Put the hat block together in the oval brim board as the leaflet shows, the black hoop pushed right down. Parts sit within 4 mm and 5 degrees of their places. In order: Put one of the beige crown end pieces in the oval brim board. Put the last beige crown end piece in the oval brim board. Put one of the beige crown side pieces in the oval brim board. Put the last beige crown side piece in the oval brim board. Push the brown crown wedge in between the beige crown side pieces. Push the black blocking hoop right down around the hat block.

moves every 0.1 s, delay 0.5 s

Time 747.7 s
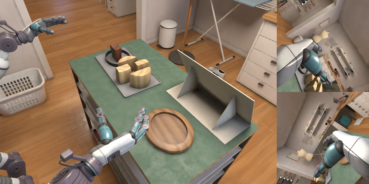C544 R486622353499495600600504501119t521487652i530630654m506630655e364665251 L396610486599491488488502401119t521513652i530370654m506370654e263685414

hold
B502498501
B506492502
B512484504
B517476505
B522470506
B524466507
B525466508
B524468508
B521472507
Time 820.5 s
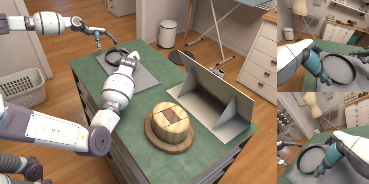C544 R478678513449558564578500563085t521486652i521629653m509554593e456663351 L444678556551571451431500427119t521514652i530370653m505369655e305616503

hold
hold
Li499500500m500502500
Li497500500m500521498
Li494500500m501553484
Li493500499m502568455
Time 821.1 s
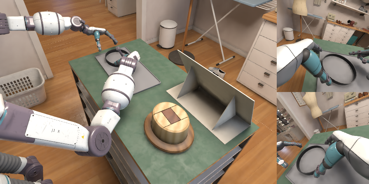C544 R478678513449558564578500563085t521486652i521629653m509554593e456663351 L444678556551571451431500427119t521514652i530370653m505369655e305616503

Lm502550446
Lm502523461
Li499497499
Lm501502492
Lm500501494
hold
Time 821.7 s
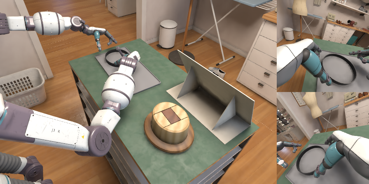C544 R478678513449558564578500563085t521486652i521629653m509554593e456663351 L444678556551571451431500427090t521514652i523372654m507434625e305616503

Rt500505501i500499500 L501501500t500494501i500501500
R499507502t500507501i500496501e501499501 L502508498t500493501i499505501
R497516505i500495501 L504517494t500494501
R495523507t500505501i500498501 L506524491i500505501e506509497
R494522509t500501500 L507524490i500503501
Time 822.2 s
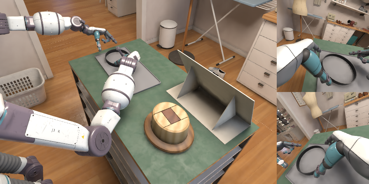C544 R478678513449558564578500563085t521486652i521629653m509554593e456663351 L444678556551571451431500427085t521514652i522370653m508446594e305616503

R494516509i500503499 L508517491
R492507510 L508510490501499500500
R491503509500501500500 L509503490
R492502508 L508502491500499500500
R494501506i500498500 L507501493
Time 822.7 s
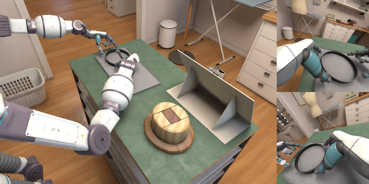C544 R477685515449558564578500563073t521494653i521621655m509554593e455664352 L445685553551571451431500427075t521507653i521376654m508446593e307618502

Rt501502501i501496501 Lt502498501i502503501
Ri502494501 Lt503497501i502505501
Ri503494502 Lt504496502i503506502
Rt503505501i503493502 Lt505495501i503506502
R496497502t503506502i503493503 L504497496i503507502
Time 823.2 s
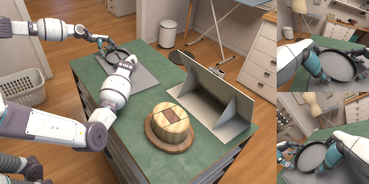C544 R474688519449558564579500562078t520492652i520626653m509554593e452664356 L449689550552571453433500426078t519509652i520374654m508446593e308620502

R497487501t503506502i503492503 L505487494t505494501i503508502
R499475498t503507502i503491503 L506475491t505494502
R501467492t503505502i503492503 L509467485t506493502i503509503e493478508
R504465485t502506501i502493502m500500499 L512465479t506492502i503510503e494474509
R508464479i501493502m500500496 L515464472i503510503e496473510
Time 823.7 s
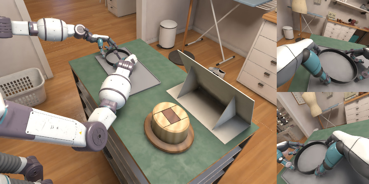C544 R474688519450558564579500562079t520491652i520626653m509554593e452664357 L449689550552571453433500426079t519509653i520374653m508446593e309620502

R510463475501499501500t502505501 L517464468t507491502i503511503e497474509
R511465473m500500496 L519465465i503512503e500475508
R513466471m500500497 L520466464500502500500t506490502e503477507
R514470468500499500500 L521470461i503513503
R516477464 L522476457t507489503
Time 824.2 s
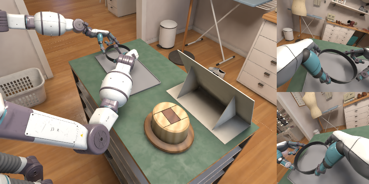C544 R478673513450558564579500561079t520491653i520626654m509554591e456663352 L452674543553571453433501426079t520509652i521374654m508446593e305609506

R517481462 L524481454t506488503i503514504
R518485460e517493463 L525485453
R518490459501500501500e515493461 L525491452i502515504
R519494459e512493460 L526494452t504491502i502511503
R519497459 L525497451t501493502i500507502m500500498
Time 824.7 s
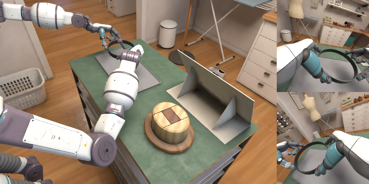C544 R485659498450558565579500561079t519491653i519626654m509554587e462662341 L459659529552571453432501426078t521509652i521375654m508446593e305600509

R519499459 L525498451t500495501i500504501m500501496
R519501458500499500500 L525501451e523516496
R519500458 L525500451499502500500m500500496
R520501457 L525500451
R520501458 L525500451t503495502m500500497
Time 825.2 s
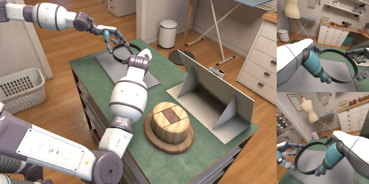C544 R495653477451557565580500560079t519490652i519626654m509554587e469659322 L470654508552571453432501427078t521509653i522375654m508446593e310599509

R520501458 L525501451
R519500458 L524501451e529518490
R519500457 L524500451e531516490
R519500457500500501500 L525500452e532515489
R520501458 L525501451t504495501i502503501m500499499e533517487
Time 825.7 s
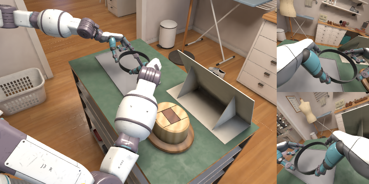C544 R506653455451558565580500560080t519490652i519625654m509554587e473654301 L481654486551571452432500427078t519509653i520375654m508446588e320607507

R520500458 L525500452e533516486
R520501458 L524500452e534516484
R519502458 L524501452e534515483
R520501458 L524500452e535514482
R519500458501500500500t504507502i502495502m500500499 L524500452e535513481
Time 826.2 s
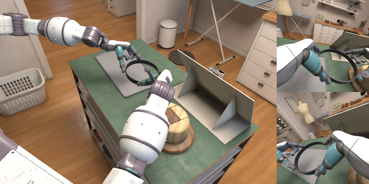C544 R518653431451558565580500560080t519490652i519625654m509554587e474645278 L494654461551571452431500427078t519509653i519376654m508446586e337618501

R519501457 L524501452500502500500e535513479
R519501457 L524500452e535512478
R520501458 L524500451e536511476
R520501459 L523501451e535510475
R520501459 L523501452e535509474
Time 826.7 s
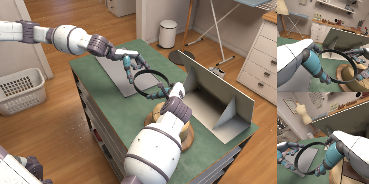C544 R527654411451558565580501560080t519490652i519625654m509554587e472638265 L503654442551571452431500427079t519510653i519376654m508445585e350623494

R518502460 L522502454e533509474
R516506464 L520505458e529509475
R514508470 L518507463e524508477
R510509477 L515508470e519507480
R506508485 L511508478
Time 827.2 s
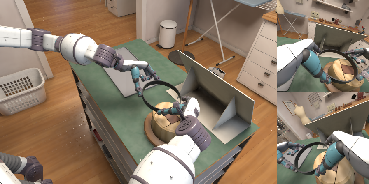C544 R538654389451557566581500559080t520490653i519626654m509554586e468633253 L514655420551571451431500428079t520510653i519375654m508445585e367629484

R502505493 L506504487
hold
hold
hold
R497504503500500500500 L501505497499501499500
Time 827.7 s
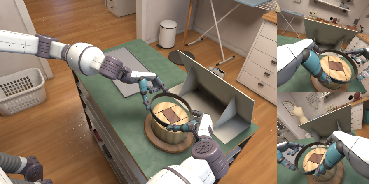C544 R546657372451557566581500559080t520490653i519626654m509554586e464632249 L523658403551571451430500428079t520510653i519375654m508445585e379633472

R497508504 L501509497
R496513504500500499500 L501514497499501499500
R496514504 L501515498
R496520503 L501520497e496508495
R497524503 L501524497e496509494
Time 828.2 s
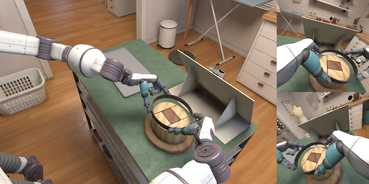C544 R547658371452557566581500559080t520490653i519626654m509554586e463633248 L523658402551571451430500428079t520510653i519375654m508445585e381634470

R497527503 L502526496e497510493
R497527503 L501527496e496511492
R497527503 L501526496e496511492
R497525504 L501525497e497511492
R496523503 L501522497e498510493
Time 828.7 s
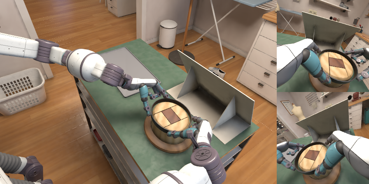C544 R547666371453558566581499559080t520490653i519626654m509554586e461637250 L523667402551570451430501428079t519510652i519375654m508445585e378638468

R496518503 L501518497e498508494
R497514503 L502513496e499505494
R497511503 L502511496e500504495
R497508503 L502507496
L501503496
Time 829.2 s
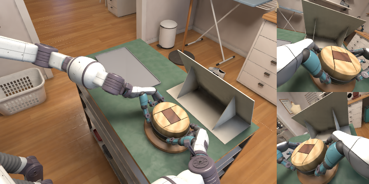C544 R547679371452558566581499559080t520490653i519626654m509554586e459643254 L523680402551570451430501429079t519510652i519375654m508445585e376644465

R497503504499499500500t502506502
hold
hold
R498503502t501503501i501497501 L501503498t501497501i501501501
R499502500t500501500i499500500 L500503500t499500500i500499500
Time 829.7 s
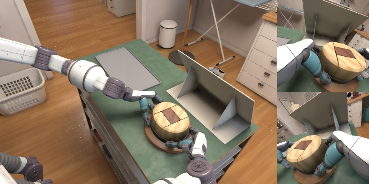C544 R547683371453558567581499558080t520490653i520626654m509554586e458645256 L523684402551570451430501429079t520510652i520375654m508445585e376645464

R500502499t500499500i500501500 L499502501t500501500
R501501498 L498501503
R503500498t500498500i501501500 L497500504t500501500i500499500
R504499496i500502499 L496500506t500502500m500500501
R507497490t500497499i500503499m500500502 L491498510t501504499i501496499m500500504
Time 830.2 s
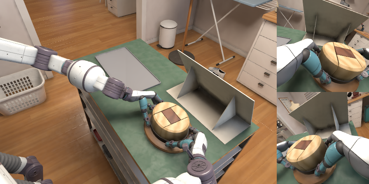C544 R547683371453559566581499559080t521490653i520627654m509554586e459645256 L523684402551570450430501429080t520510653i520374654m508445585e375645464

R511493484i501502499m500500504 L486493514m500500505e486495515
R514479481t501498500i501501500m500500505 L483479516t502501500i501497499m500500505e485488522
R514463482m500500504 L484463516t501500500m500500504e488481526
R514452482500500500500m500500503 L484453516e490477527
R513452482m500500502 L484452516500501500500e490476526
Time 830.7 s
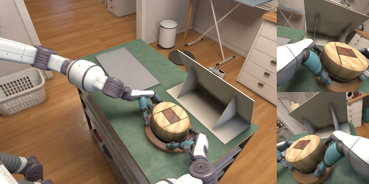C544 R548683368452558566581499559083t520488652i520628653m509554586e459644256 L521684405551570450430501429083t520513652i520373654m508446587e373645466

R514453481 L483452517e489475526
R515455480 L483454517e489475525
R514462482 L485461515e490478521
R511470486 L488470513e491482517
R507483492 L493484507
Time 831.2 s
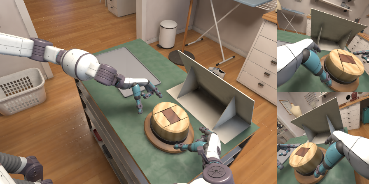C544 R554668360452558566581499559086t521486652i521630653m509554592e462638251 L513670412551570450430501429086t521514652i521371653m508446592e368639475

L498494503
L500500500
hold
hold
hold
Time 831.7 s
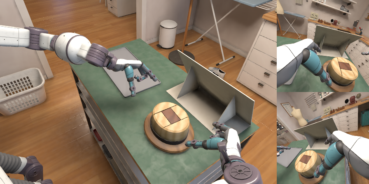C544 R561648351452559566581499559086t521486652i521629653m509554593e467626246 L506650420551570450430501429086t521514652i521370653m508446593e362628487

hold
R499499500
hold
hold
hold
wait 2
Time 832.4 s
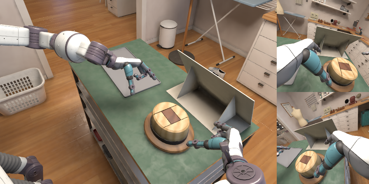C544 R561648351452558566581500559086t521486652i521629653m509554593e467626246 L506650420551570450429501429086t521514652i521370653m508446593e362628487

hold
hold
hold
hold
hold
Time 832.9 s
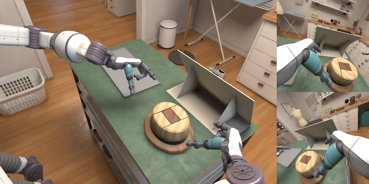C544 R561648351452558566581500559086t521486652i521629653m509554593e467626246 L506650420551570450429501429086t521514652i521370653m508446593e362628487

hold
hold
hold
hold
hold
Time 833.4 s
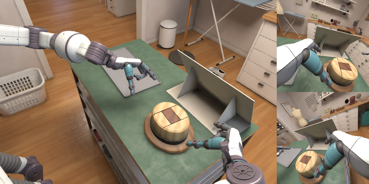C544 R561648351452558566581500559086t521486652i521629653m509554593e467626246 L506650420551570450429501429086t521514652i521370653m508446593e362628487

done
